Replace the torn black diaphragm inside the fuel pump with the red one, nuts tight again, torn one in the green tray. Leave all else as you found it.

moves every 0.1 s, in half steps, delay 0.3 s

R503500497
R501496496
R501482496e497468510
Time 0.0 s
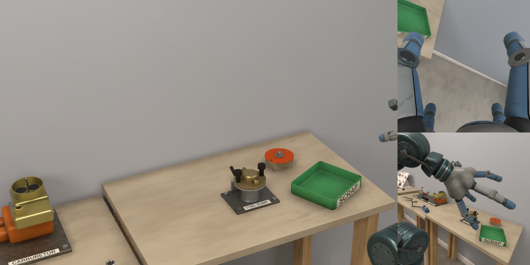C528 R629697611517551584597478494161t500407658i593500658m500593658r407500658e634699501

R503464497e497450510
R503452497e497440510
R502450499e493438510
R501452498e495440511
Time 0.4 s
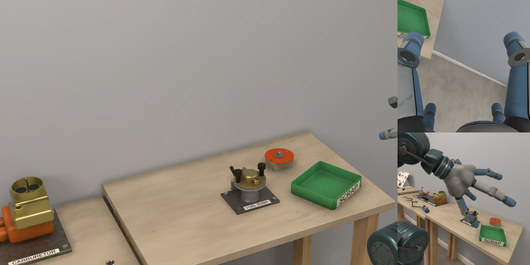C528 R629694611517551584597477494161t500407658i593500658m500593658r407500658e633698501

R501460496e499446510
R501474496e506456508
Re504472507
hold
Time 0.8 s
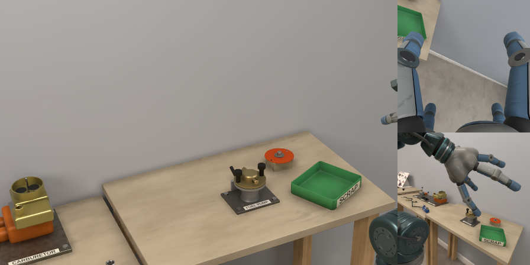C528 R629684611517552584597477494161t500407658i593500658m500593658r407500658e633688501

hold
hold
hold
B502500500
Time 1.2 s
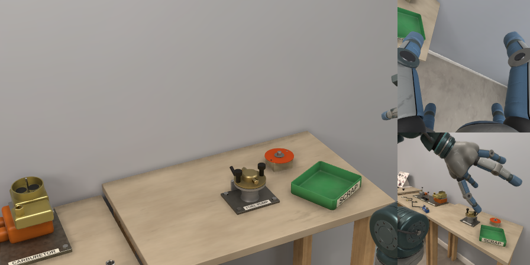C528 R630682611517551584597478494161t500407658i593500658m500593658r407500658e634684501

B511500500
B526500500
B540500500
B550500501
B557500501
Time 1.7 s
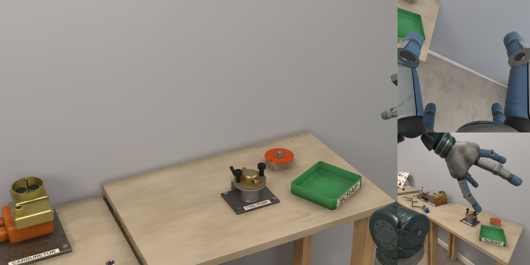C528 R629681612517551584597478494161t500407658i593500658m500593658r407500658e633684502

B559500502
B555500501
B547500501
B536500500
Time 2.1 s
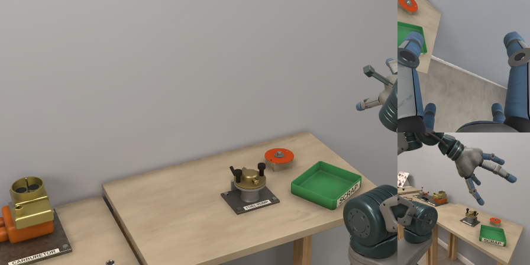C528 R613681626517551584597477494161t500407658i593500658m500593658r407500658e616682515

B522500500
hold
hold
hold
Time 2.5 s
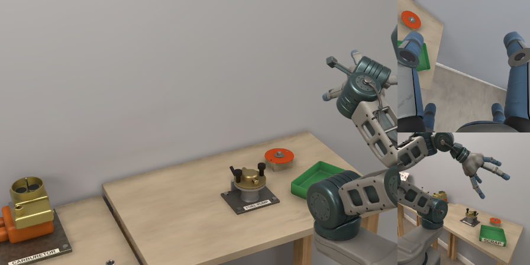C528 R598682641517552584597477494161t500407658i593500658m500593658r407500658e603684531

hold
hold
hold
hold
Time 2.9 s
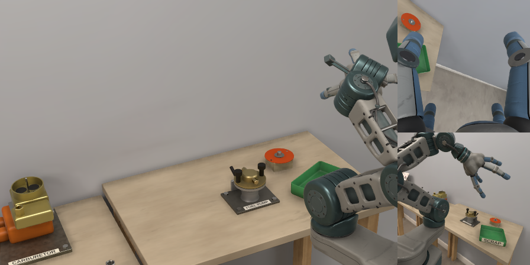C528 R597681642517551584597478494161t500407658i593500658m500593658r407500658e602684532

hold
hold
hold
hold
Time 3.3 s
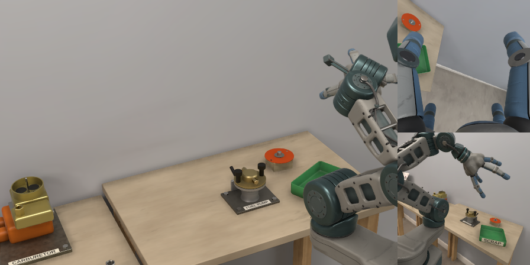C528 R596681642517551584597477494161t500407658i593500658m500593658r407500658e601684532

R496500499
R488500505501500502500e490480512
R477500516502500507500e484474512
R458502530502502513500e476464518
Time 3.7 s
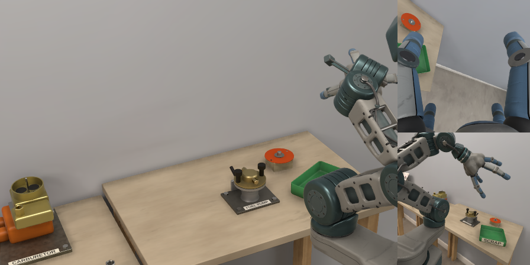C528 R597681642517551584597478494161t500407658i593500658m500593658r407500658e602684532

R438506541501500519500e468456524
R422516548500500523500e463452529
R409528551496498530500e457448534
R396544551492498537500e454446539
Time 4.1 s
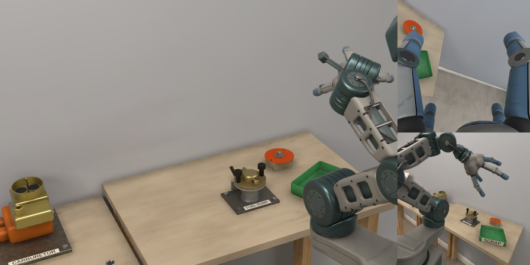C528 R592681646515551584598482493161t500407658i593500658m500593658r407500658e599681533

R389560547488500542500e452448545
R385572538482500547500e453450549
R385580523476500549500e454454553
R393584509471502550500e457458556
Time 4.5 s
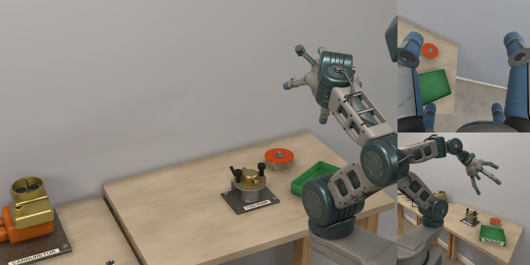C528 R572687657504556583600502493161t500407658i593500658m500593658r407500658e591673538

R403584497467506549500e461464557
R416574489467506545500e465468557
R432562483468506539500e471474552
R449546481475506530500e479480546
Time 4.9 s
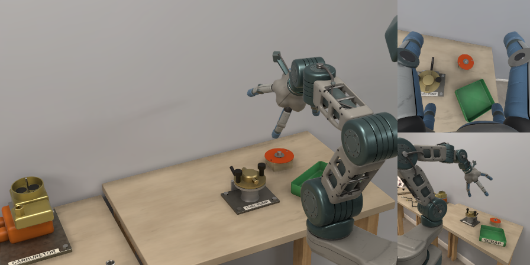C528 R548703663486568572593533488161t500407658i593500658m500593658r407500658e582665545

R467532484482504520500e485484539
R484516489490502512500
R495506495496500505500
hold
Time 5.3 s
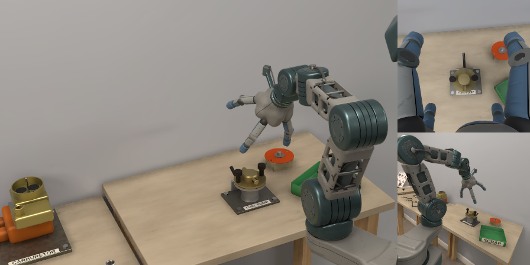C528 R533716661470576558580553473161t500407658i593500658m500593658r407500658e577661552

R503500497
R503500497
hold
hold
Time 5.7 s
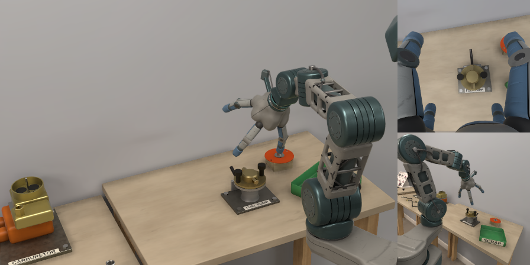C528 R530718660466577555577556470161t500407658i593500658m500593658r407500658e576660554

R503500497
R504500495
hold
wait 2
R504504499496500499500t500509500i491500500m500491500r509500500
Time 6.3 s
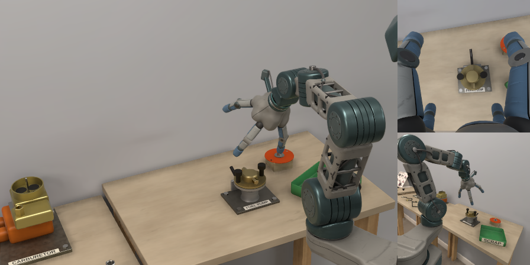C528 R530718659466577555577556470161t500407658i593500658m500593658r407500658e576660554

R506510502492502498500t500512500i488500500m500488500r512500500
R507516506489502495500t500511500i489500500m500489500r511500500
R506522508486502492500t500511499i490500499m500490499r510500499
R505526510482502491500t500511500i489500500m500489500r511500500
R507528512480504490500t500511500i489500500m500489500r511500500
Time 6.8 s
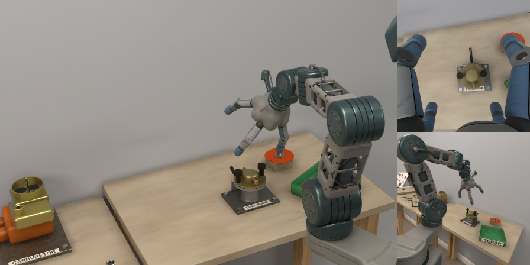C528 R531719660467578553578554468153t500415658i586500658m500586658r414500658e576660555

R508530515480504490500t500512500i489500500m500489500r511500500
R507530512480504490500t500511500i489500500m500489500r511500500
R509528513480504490500t500511500i489500500m500489500r511500500
R507528512480504490500t500512500i489500500m500489500r511500500
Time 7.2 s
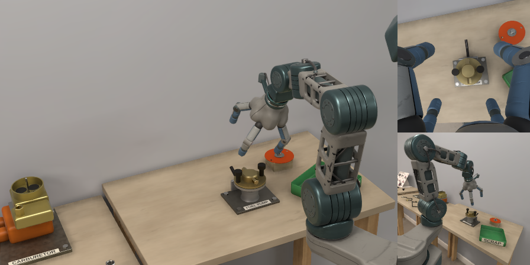C528 R532724662474586543580544460127t500428658i573500658m500573658r427500658e574657564

R507528512482504491500t500512500i489500500m500489500r511500500
R509530513482504491500t500512500i488500500m500488500r512500500
R509530513480504488500t500512500i488500500m500488500r512500500
R506530514480504488500t500512500i488500500m500488500r512500500
